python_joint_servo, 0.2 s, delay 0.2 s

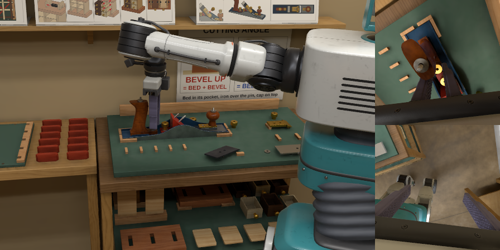R joints 122 55 -80 130 -51 104 -98, 269 -200 302, 0 0 -100, 0 -100 0, 128. L joints 53 105 -70 97 97 -73 90, 289 599 62, 0 0 -100, 99 12 0, 23. Torso joints 361. Base. Camera -977 162 682, 88 23 -42, 27 -96 4
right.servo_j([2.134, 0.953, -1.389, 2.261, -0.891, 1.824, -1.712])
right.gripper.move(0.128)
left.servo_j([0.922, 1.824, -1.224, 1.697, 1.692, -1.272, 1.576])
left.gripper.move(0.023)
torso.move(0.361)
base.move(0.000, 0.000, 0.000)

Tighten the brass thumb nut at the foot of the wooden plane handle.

right.servo_j([2.134, 0.952, -1.389, 2.260, -0.891, 1.824, -1.712])
left.servo_j([0.939, 1.819, -1.235, 1.691, 1.689, -1.279, 1.906])
left.gripper.move(0.038)
